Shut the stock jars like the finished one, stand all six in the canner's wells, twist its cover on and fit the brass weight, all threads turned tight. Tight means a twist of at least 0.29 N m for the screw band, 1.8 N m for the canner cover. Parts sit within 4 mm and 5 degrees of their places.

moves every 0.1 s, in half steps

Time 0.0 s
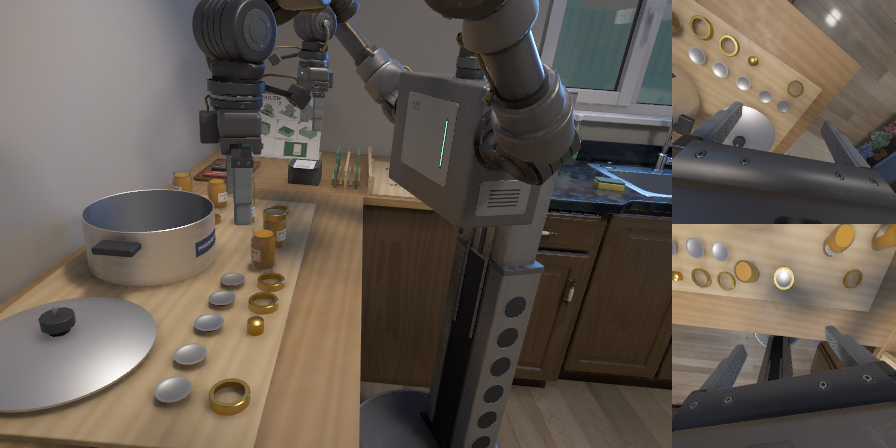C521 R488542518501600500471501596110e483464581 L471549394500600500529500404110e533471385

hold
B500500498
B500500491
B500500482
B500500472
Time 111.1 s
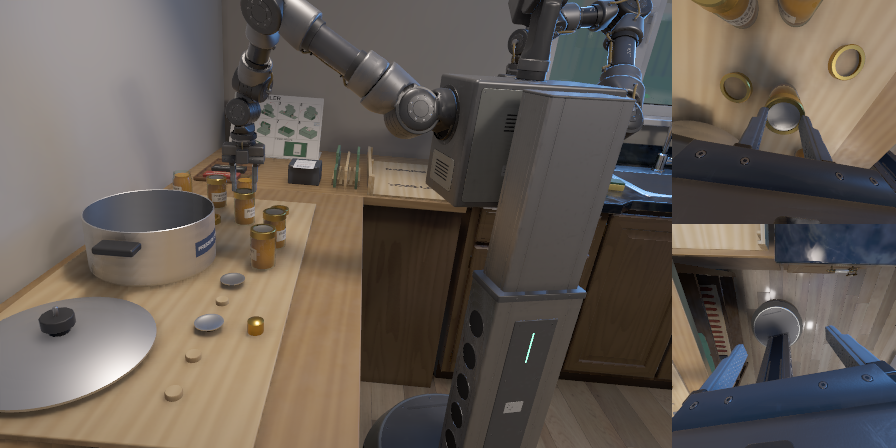C521 R634542595499600500598501519110e696464595 L442595552500600500600500496044e463478517

L496542498499618498500
L495542499501600497500
L495542499500580496500
L495540499501570497500
L496540500501566497500
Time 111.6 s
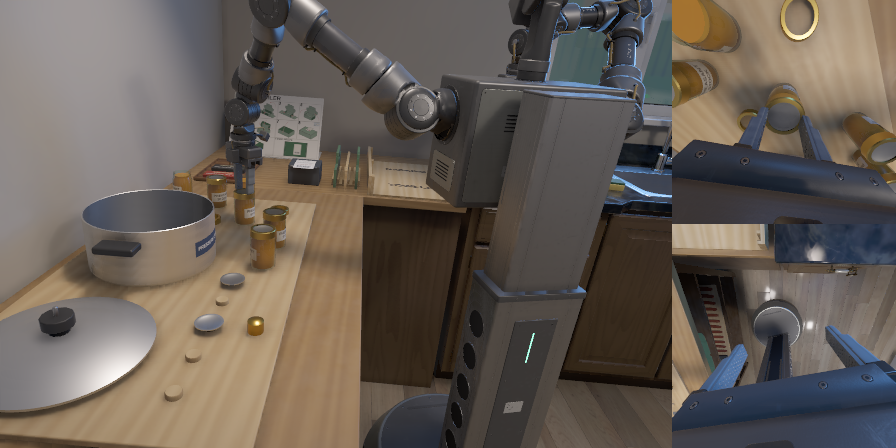C521 R634542595499600500598501519110e696464595 L442596552500600500565500424044e466476522

L496540500501566497500
R489500504 L490508503499498498500
hold
hold
hold
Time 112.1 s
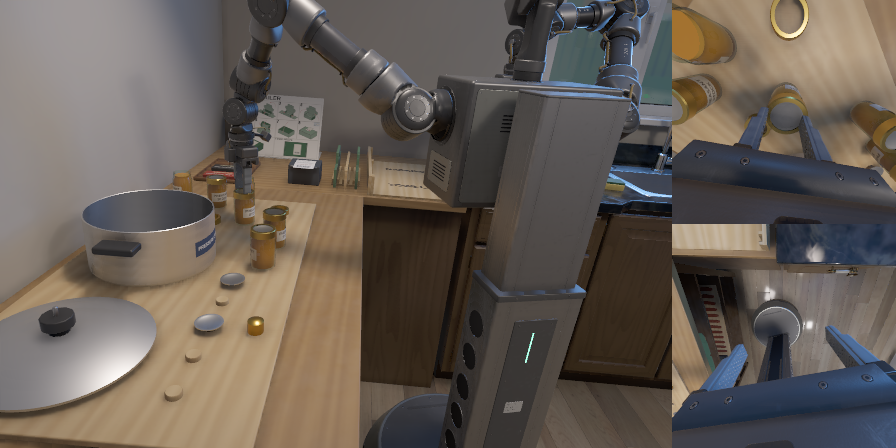C521 R633542596500600499598501519110e696464595 L441596553501600500557499418044e467475523

hold
hold
L497504499500500500500
L498498501501500502500
L498486501
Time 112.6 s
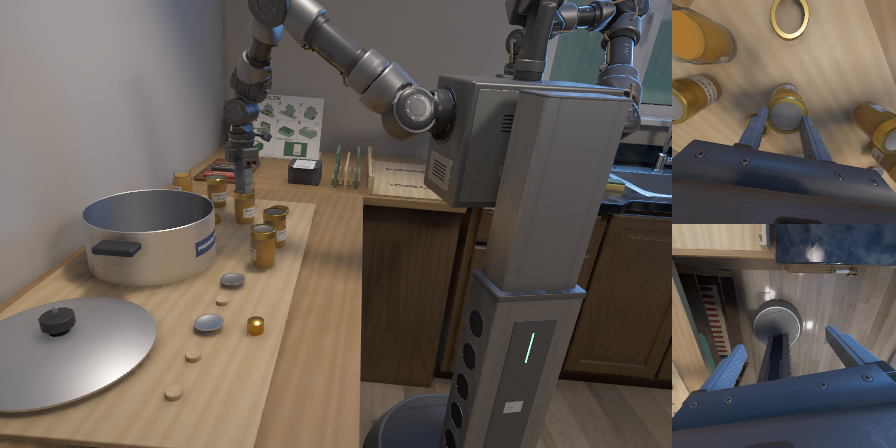C521 R633542596499600499598501519110e696464595 L441596553501600500558500418044e467475522

L498472497501500502528
L487462478500494500500
L473462453500486500500
L457466421500474500500
L445472398500466500500
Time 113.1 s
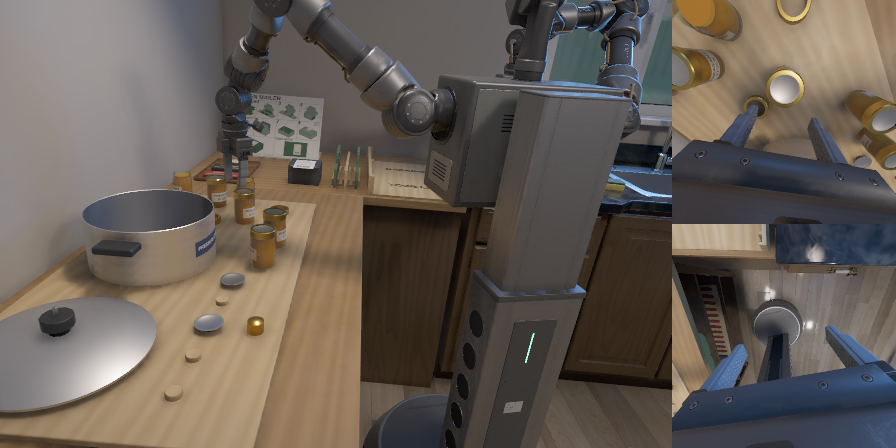C521 R633542596499600499598501519110e696464595 L436587544500600500566501425072e469470514

L449476384500462500500
L459476378500462500500
L475474373500462500500
L490472372498460501500
L506474371498460501500e535476436
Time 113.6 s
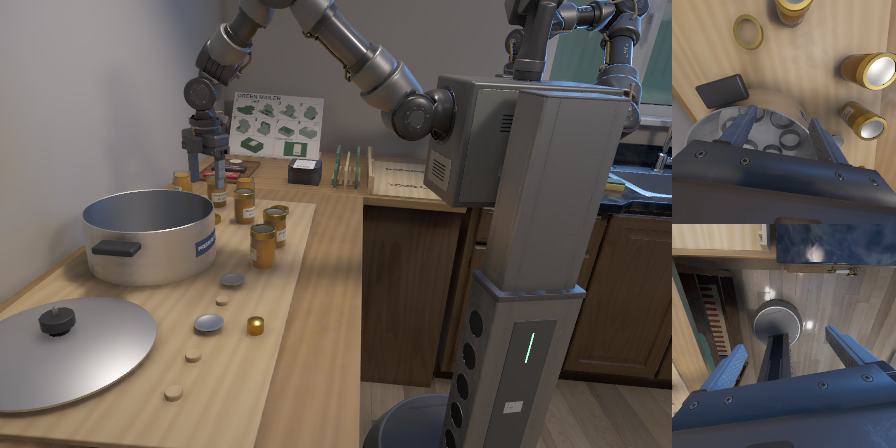C521 R632542596499600499598501519110e696464595 L427581516500600501586501448072e473467494

L522478371498462501500
L541482375499462498500
L554488381499460498500
L564502391500462500500
L570514402498464501500
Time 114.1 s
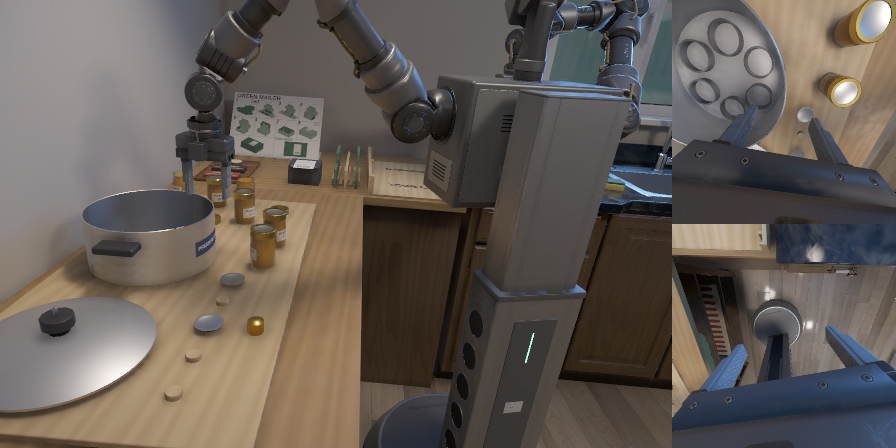C521 R633542596499600499598501519110e696464595 L437577481499600501599501485072e484461476

L565530421497470499500
L556542437499474498500
L542556457500480500500
L531570470500486500500
L520584483
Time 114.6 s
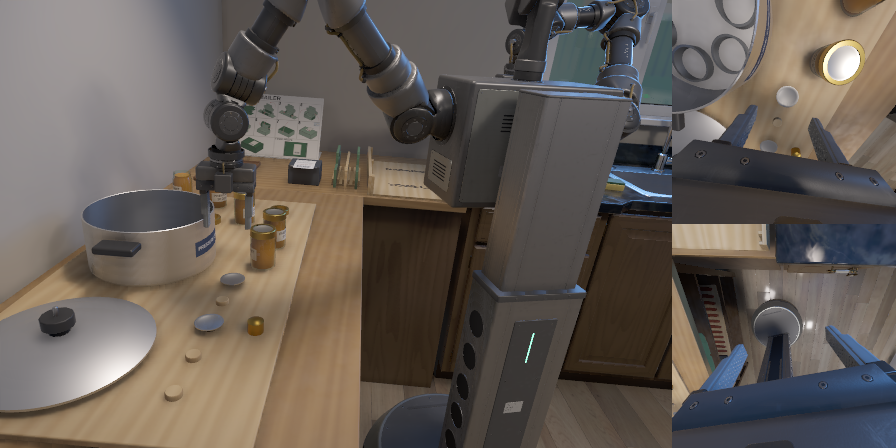C521 R633542596499600499598501519110e696464595 L451589466499600501600501506072e487466464

L509590492499496498500
L503574498
L500552500
L500524500
hold
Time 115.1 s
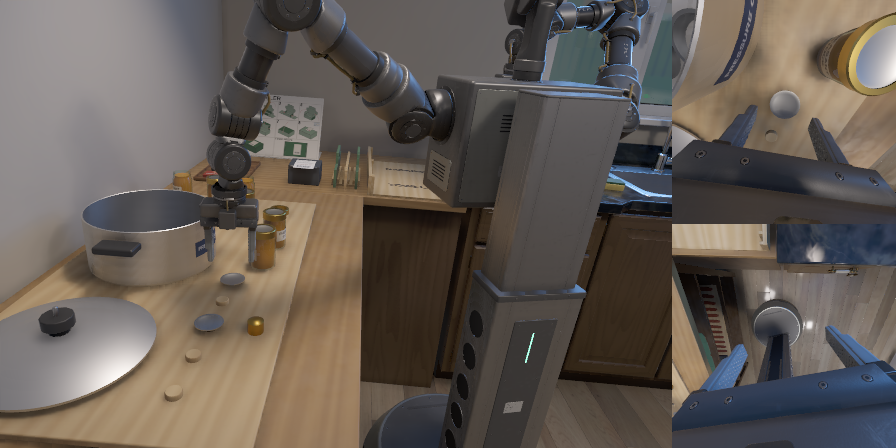C521 R632542596500600499598501519110e696464595 L452605465500600500600500508072e478478460

L502498499
hold
L500502500
L500516500
L503532501
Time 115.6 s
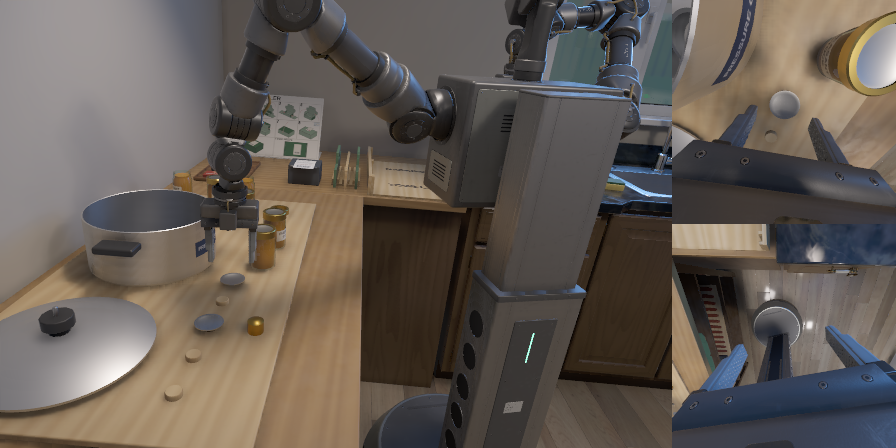C521 R633542596499600499598501519110e696464595 L452606465500600500600500508072e477478460

L503546501
L500550500
L500540500
L500524500500500500468
L500510500
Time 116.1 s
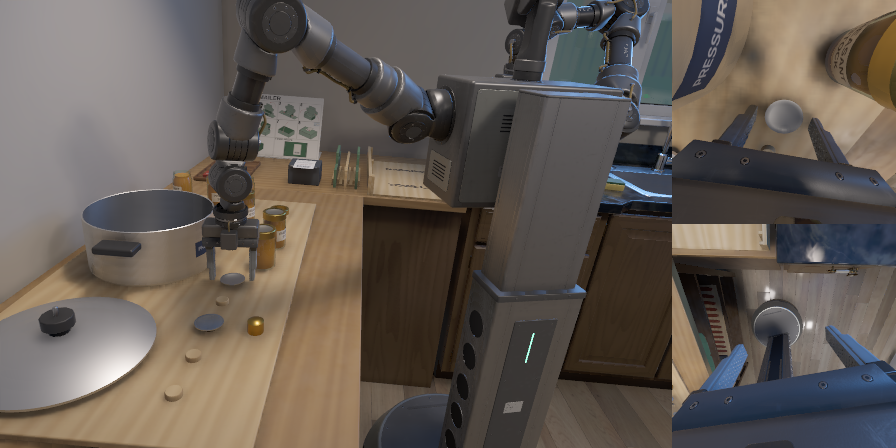C521 R632542596500600499598501519110e696464595 L452617465500600500600500508072e472487460

hold
hold
hold
hold
L500496500
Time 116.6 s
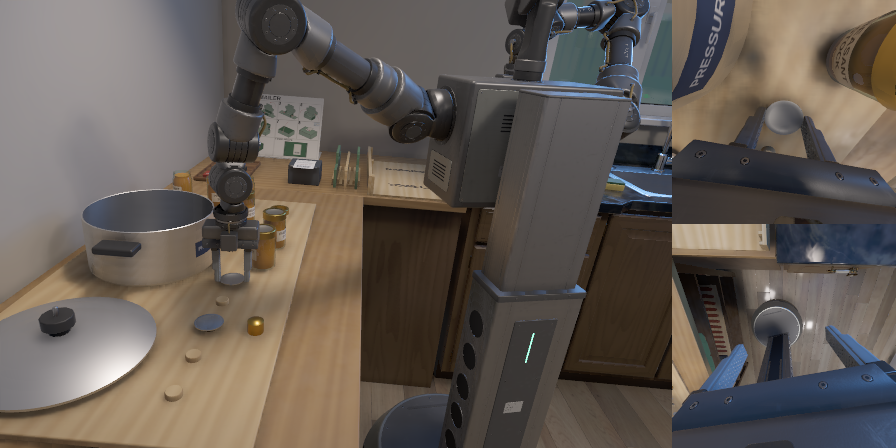C521 R633542596499600499598501519110e696464595 L452617465500600500600500508050e472487460

L502482499
L502462499
L498426501
L498396504e556418509
L490378510500498500500
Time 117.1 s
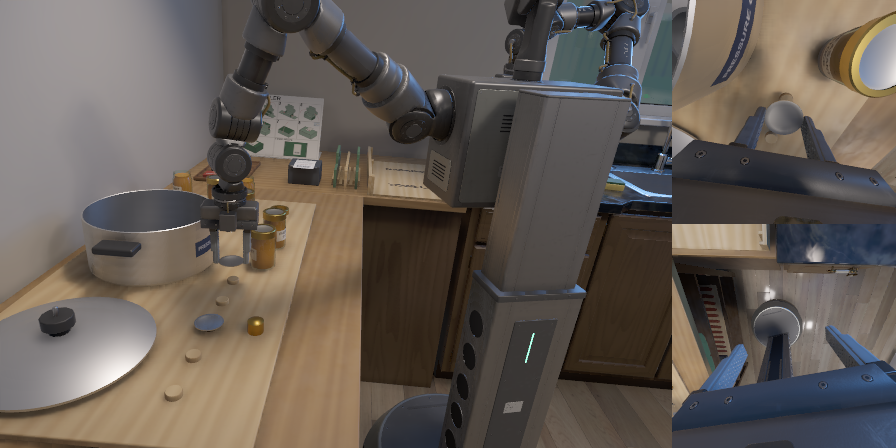C521 R632542596500600500598500519110e696464595 L452603465500600500600500508050e479476461

L482380520500496500500
L467394531500492500500
L455416542500490500500
L443440554500488500500
L432456567502486499500
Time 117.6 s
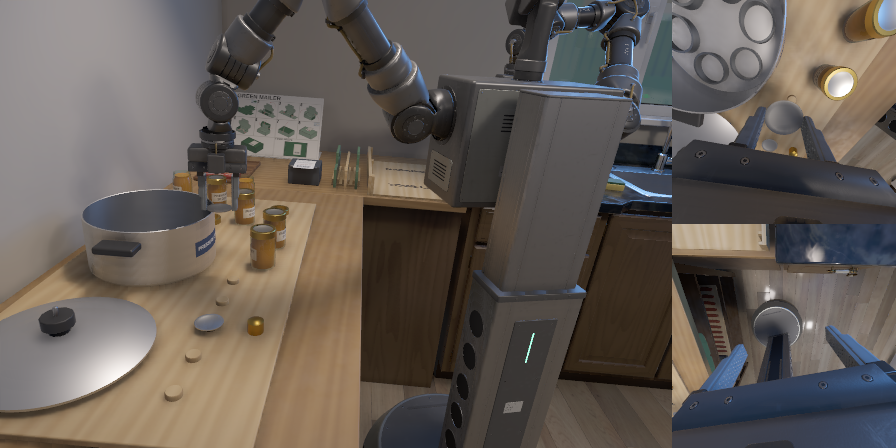C521 R633542596499600500598501519110e696464595 L443578474499600500599501515050e488461471

L424476584502482499500
L423492598500480500500
L425506610500478500500
L430512619501478502500
L443514625501478502500
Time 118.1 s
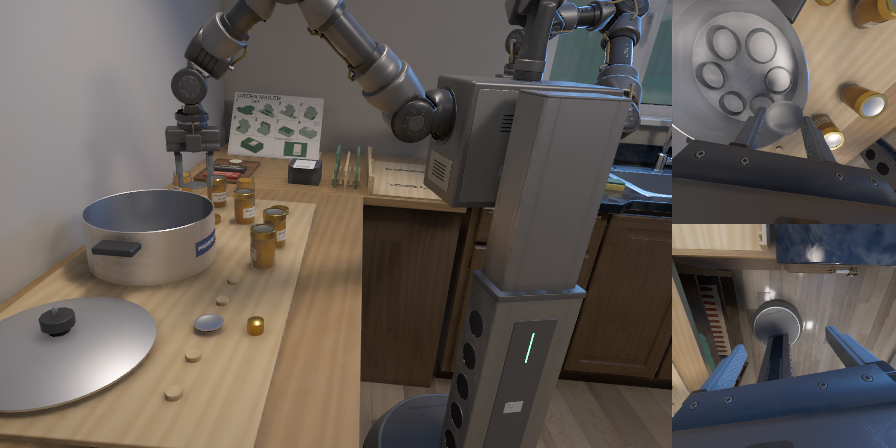C521 R633542596499600500598501519110e696464595 L424576500500600500595500533050e475466485

L457512629501478502500
L473512633500478500500
L487512637500476500500
L504514639501476502500
L518512638501478502500
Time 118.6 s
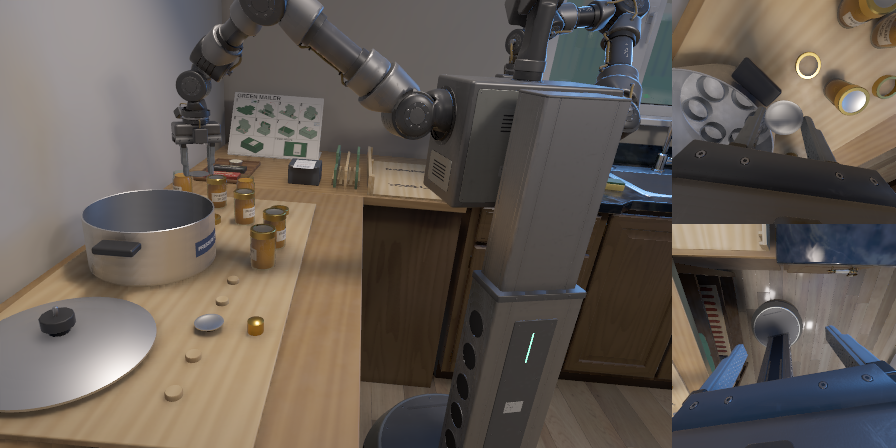C521 R633542596500600500598501519110e696464595 L418580534500600499586501552050e465475504

L533512633501478502500
L546510631502478499500
L558512628502478499500
L565510620502478499500
L571512614501480502500
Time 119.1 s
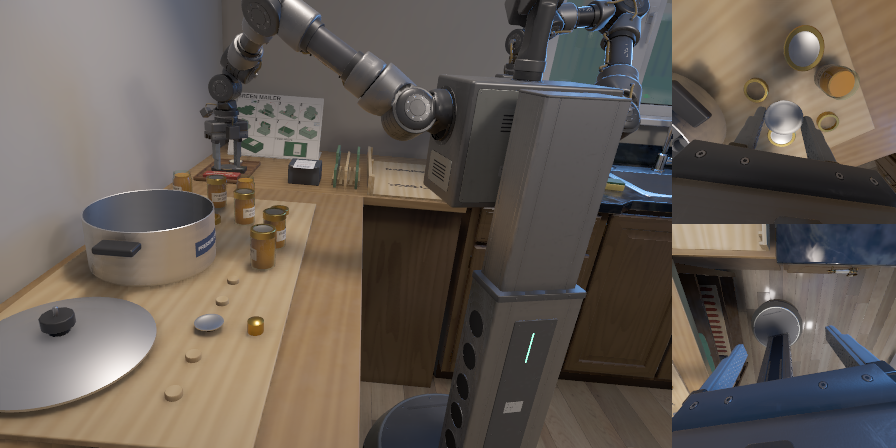C521 R633542596500600500598501519110e696464595 L430583567500600499574501568050e464479524

L569510599501482502500
L555506575502486499500
L538504545502490499500
L518502519
L506500506
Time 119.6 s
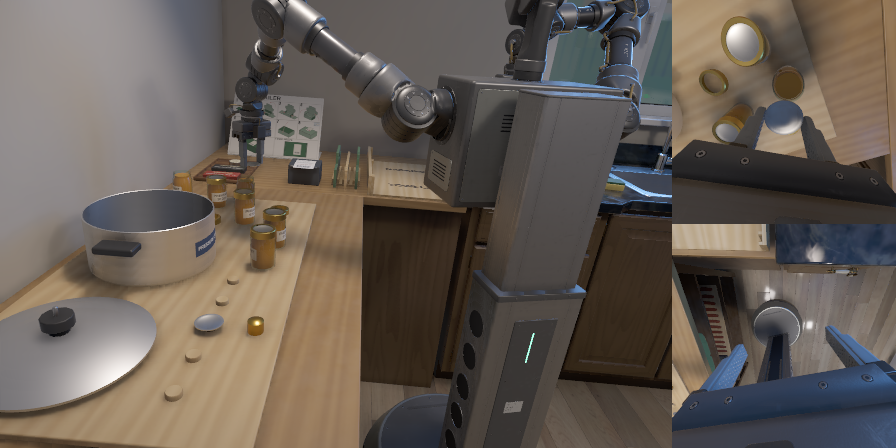C521 R633542596499600499598501519110e696464595 L442585584499600499566501575050e467480535

hold
hold
L491504505499500498500
L484512512
L475526521
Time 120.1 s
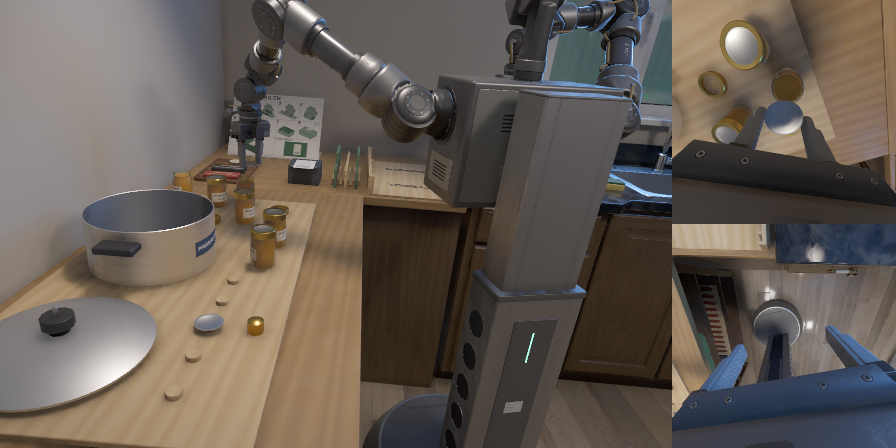C521 R633542596499600499598501519110e696464595 L441585585500600499566501575050e467481537

L470536524502500499500
L476542519
L489538509
L498528504
L500516500501500502510
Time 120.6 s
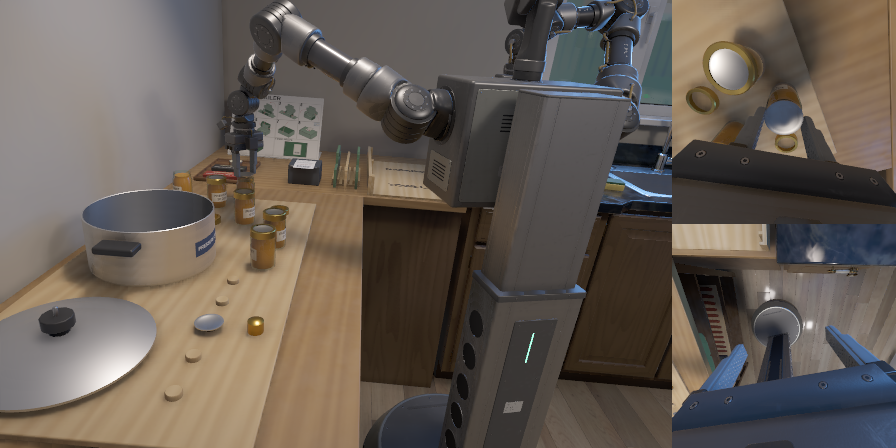C521 R632542596500600499598501519110e696464595 L436595589501600500566500575050e465489543

L502506499501500502508
L502502499
hold
L500498500
L500484500
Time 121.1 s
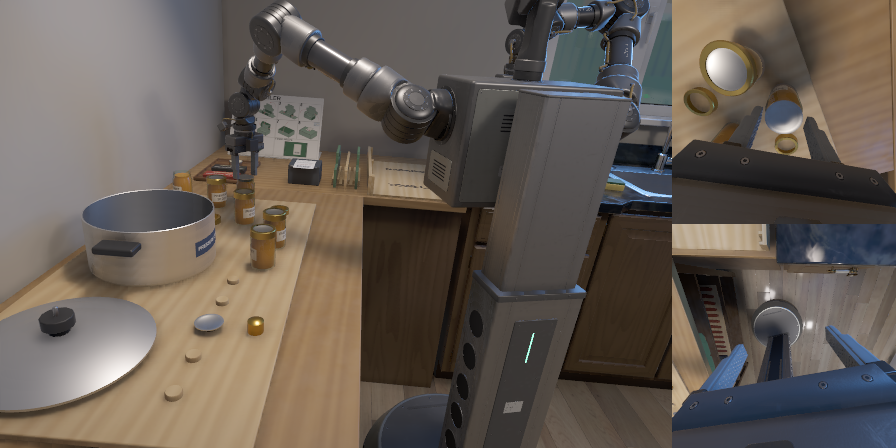C521 R633542596499600499598501519110e696464595 L436596589500600500566500575058e464489543

L502468499500498500520
L509458495500492500500
L517460493500486500500
L531474486500472500500
L547496477499456498500
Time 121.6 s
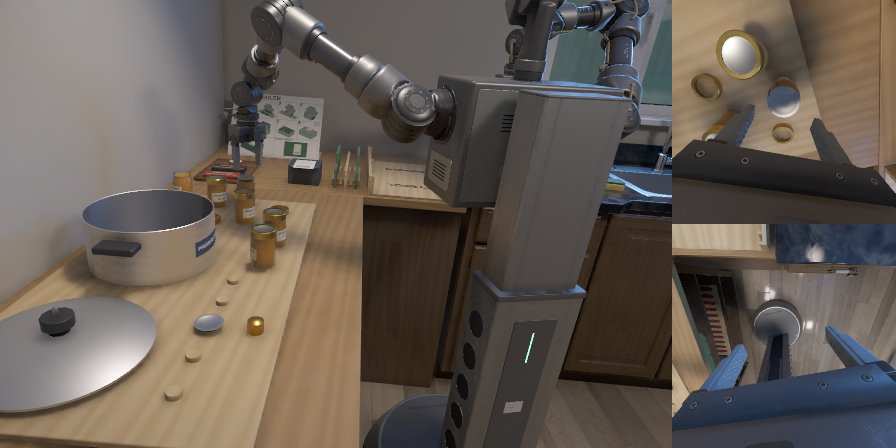C521 R633542596499600499598501519110e696464595 L439588588500600501557500582078e466484538

L569524467499436498500
L585546460499422498500
L592560456500416500500e476528470
L585562460500420500500
L563552473499442498500
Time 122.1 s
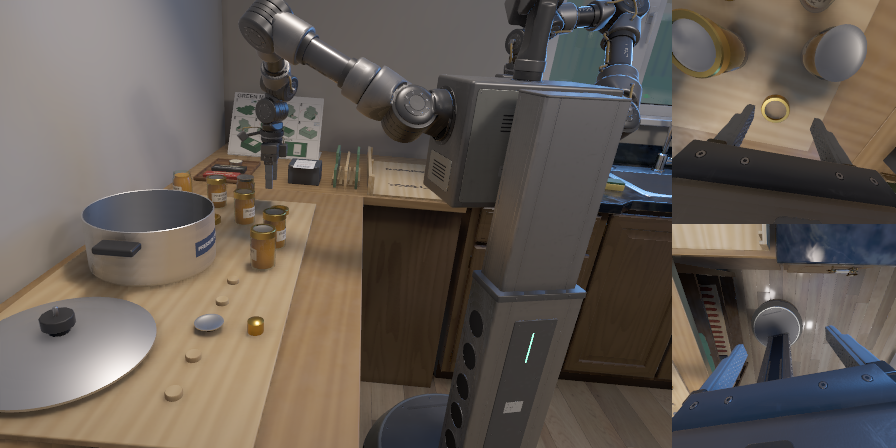C521 R633542596500600499598501519110e696464595 L460599578500600501495499600078e460489530

L535538484499468498500
L515520494499486498500
hold
L502500499500500500500
hold
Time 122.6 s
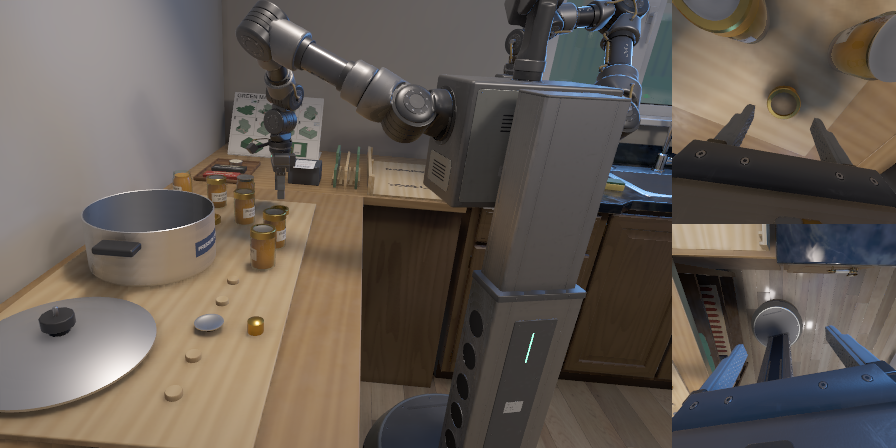C521 R633542596500600499598501519110e696464595 L464604576500600500480500598078e459492530

hold
L500512500
L498526501
L498542501
L498552501
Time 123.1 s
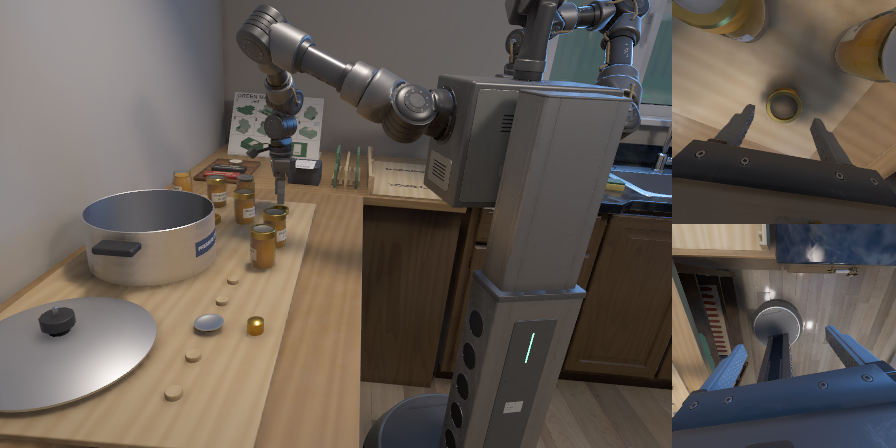C521 R633542596499600499598501519110e696464595 L464609576500600500481500598078e458495533

L500552500
L500542500
L502528499
L500516500501500502468
hold
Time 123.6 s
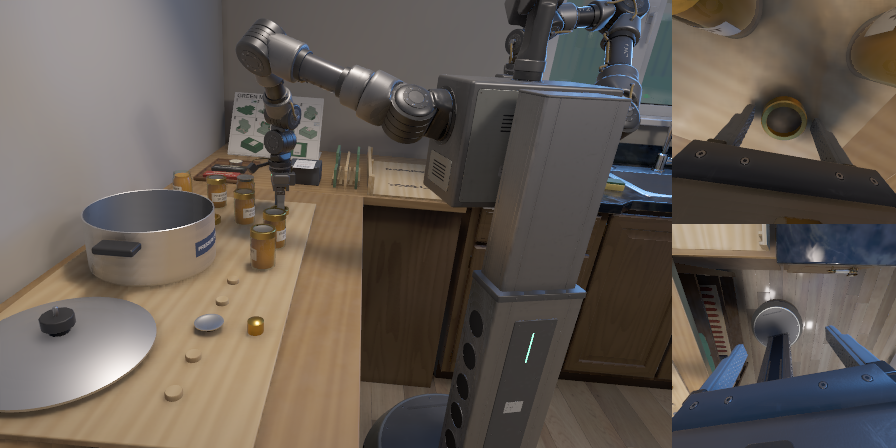C521 R633542596499600499598501519110e696464595 L464619576500600500481500598078e457501537

hold
hold
hold
hold
L502498499
L502482499
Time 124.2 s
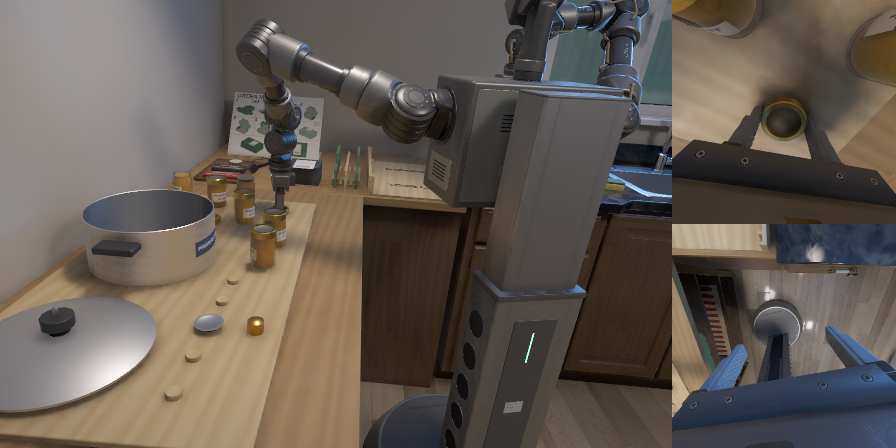C521 R633542596499600499598501519110e696464595 L464619576500600500481500598059e457501537

L500462500
L500426500
L500400500
L500396500499494498500
L497412502499486498500
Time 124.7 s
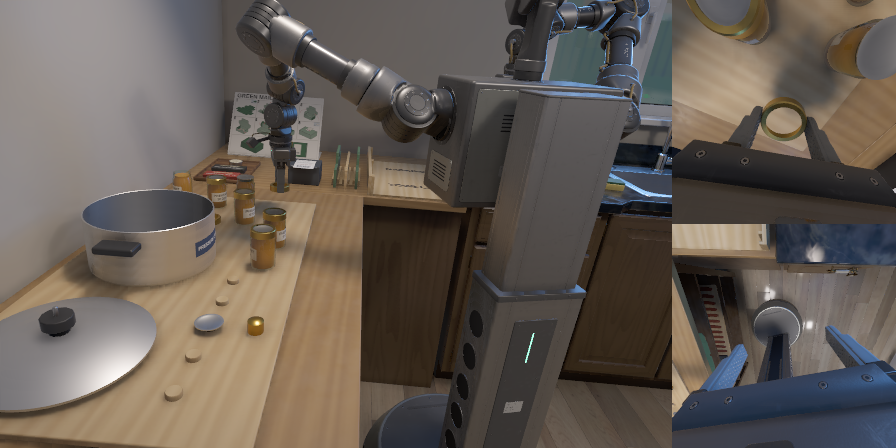C521 R633542596499600499598501519110e696464595 L464600576500600501479499598059e459490528

L485434506498468501500
L475454512498450501500
L466472517500428500500
L458480520500410500500
L455488519500402500500
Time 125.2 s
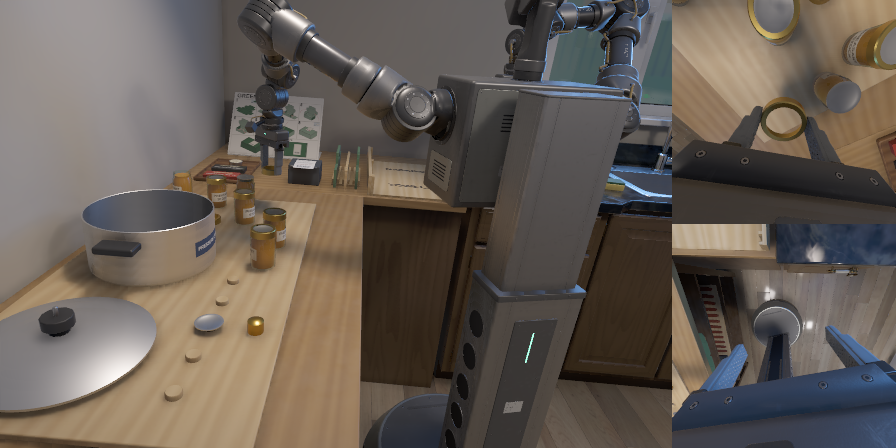C521 R633542596499600499598501519110e696464595 L456588580500600500427500569059e461486526

L456492521500402500500
L455496522500402500500
L456498523500402500500
L455500522500400500500
L456500521500400500500
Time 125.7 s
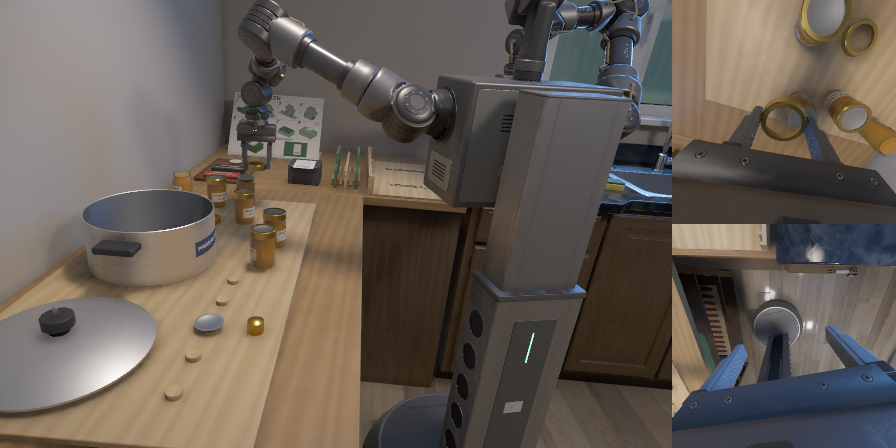C521 R633542596499600499598501519110e696464595 L446587585500600500400500496059e459490530

L454500520500400500500
L456500521500402500500
L458500520501406502500
L462500518501414502500
L470500513500436500500
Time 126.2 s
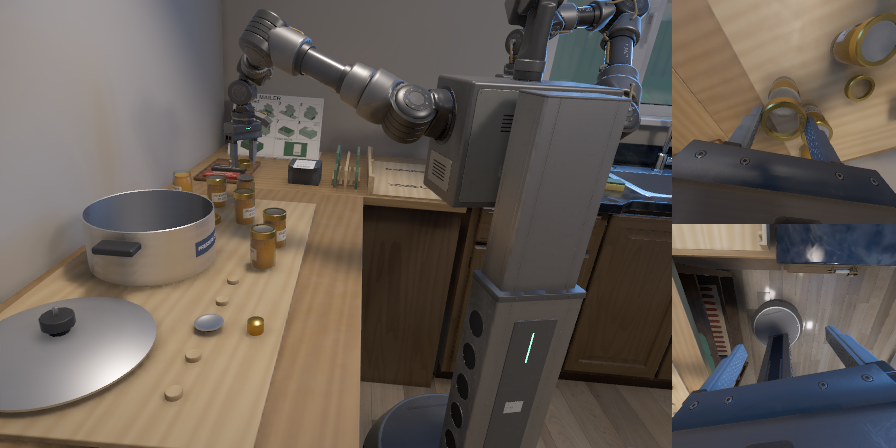C521 R633542596499600499598501519110e696464595 L435587590500600500437500422059e459496536

L482500508500458500500
L493500504500480500500
hold
hold
hold
L512510500491500505500
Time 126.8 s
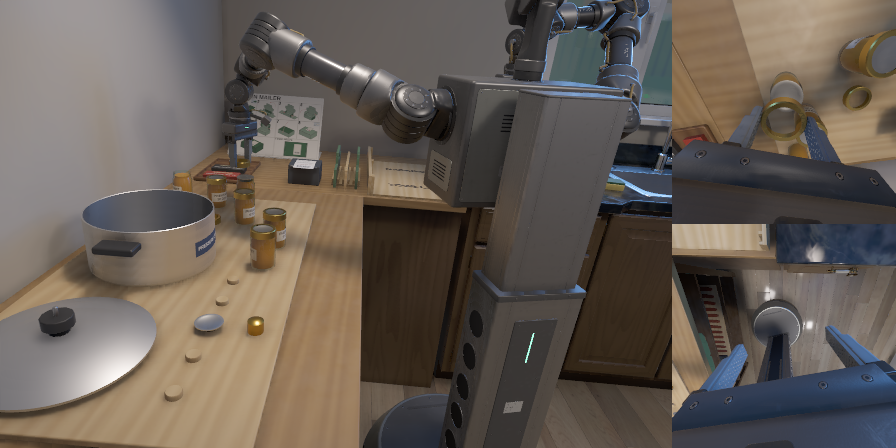C521 R633542596499600499598501519110e696464595 L432587591500600500454500411059e459497538

L523522500483500510500
L528528500476500514500
L522526499473500513500
L512522497477500511500
L503518498482500508500
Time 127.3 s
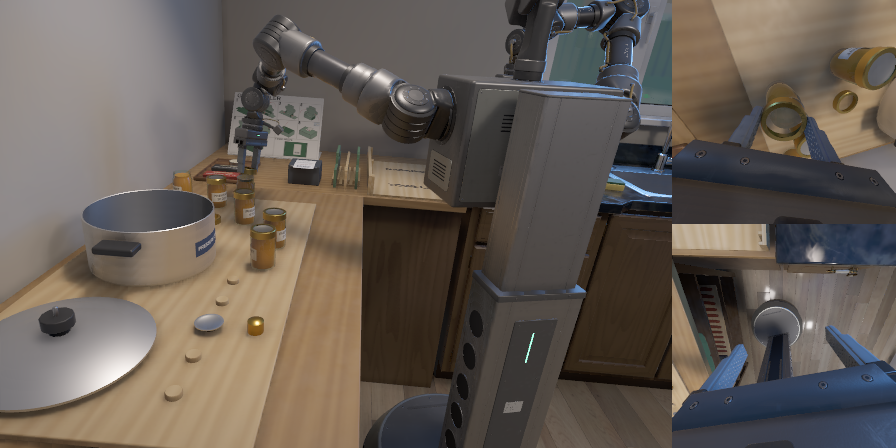C521 R633542596499600499598501519110e696464595 L437594591490598481455478413059e465498552

L497512495
L495506491497500502500
L496500489
L497498490
L498500492502500499500
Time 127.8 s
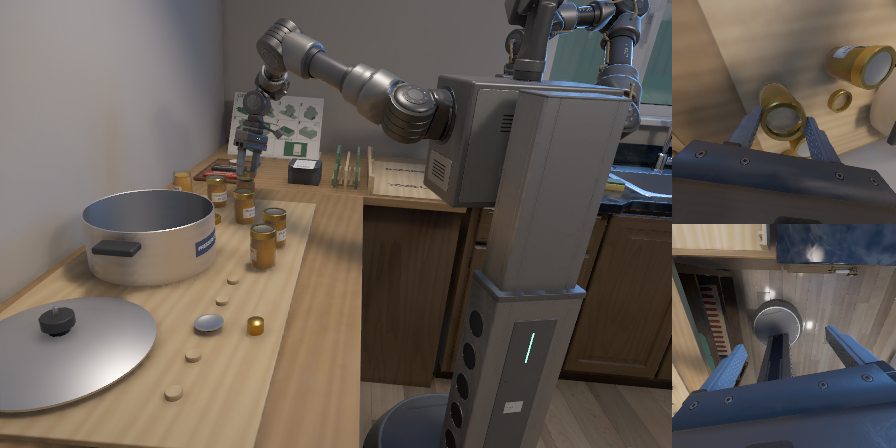C521 R633542596499600499598501519110e696464595 L436595589488596477456474414059e466499554

L497502495505500497500
L497504495512500493500
L498504497518500492500
L499504498522500490500
L501504497523500489500
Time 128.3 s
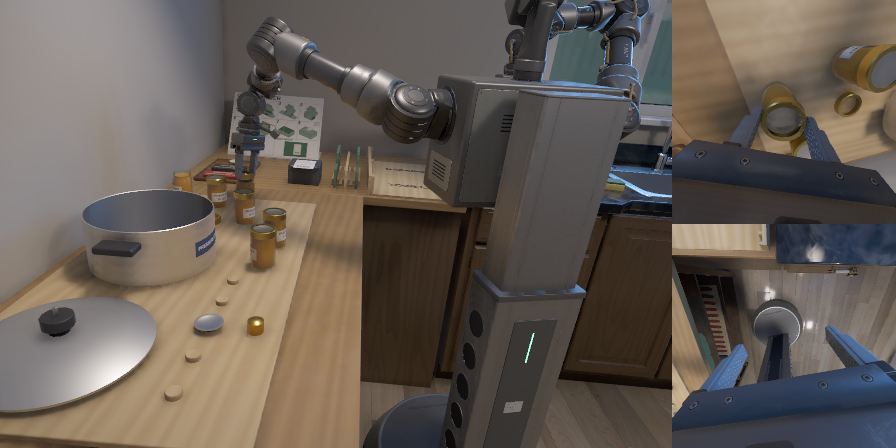C521 R633542596499600499598501519110e696464595 L436596588494599488455487412059e461499544

L502506499519500489500
L501506502516500491500
L501504502509500495500
L501502502
hold
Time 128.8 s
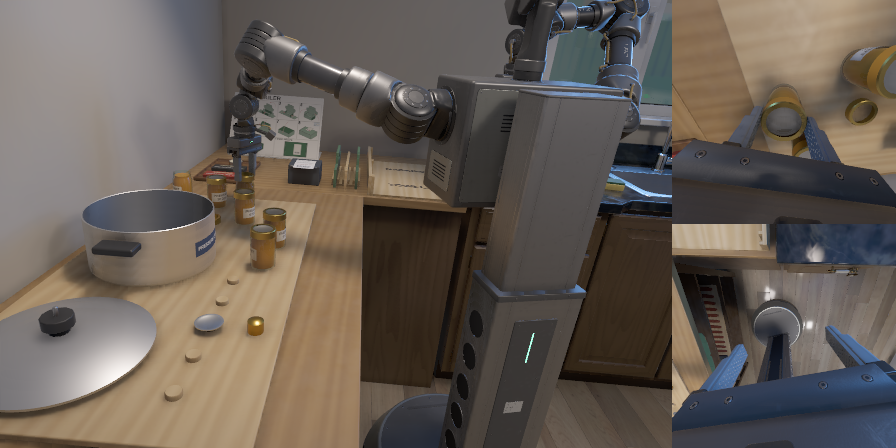C521 R633542596499600499598501519110e696464595 L436597588500600499454500411059e456502535

L501500502
hold
hold
L500504500502528499500
L499508498502558499500
